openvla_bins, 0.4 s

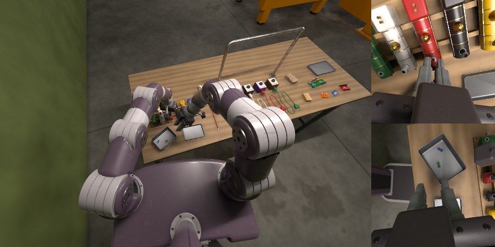R -44 17 854, -49 56 66, -33 -83 45, 28. L -108 -68 1027, 1 42 91, 98 16 -8, 10. Camera 957, 0 -47 -88

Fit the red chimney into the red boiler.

128 128 128 128 128 128 75 127 129 129 128 128 128 0
